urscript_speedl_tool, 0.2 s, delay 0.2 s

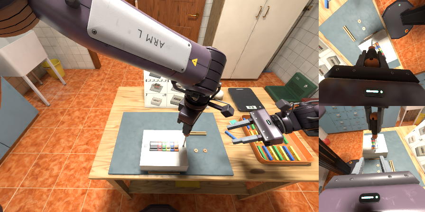R 263 418 245, -86 51 2, 2 -1 100, 46. L 105 409 268, 0 100 0, -59 0 -80, 33. Base. Camera 650, 0 74 67, 100 0 0

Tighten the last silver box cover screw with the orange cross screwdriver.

speedl(in_tool([-0.001, 0.002, 0.000, 0.00, 0.00, 0.00]), a=5) # right
rq_move(148) # right
speedl(in_tool([0.002, 0.002, -0.024, -0.02, 0.02, -1.04]), a=5) # left
rq_move(254) # left
set_base([0.000, 0.000, 0.00])
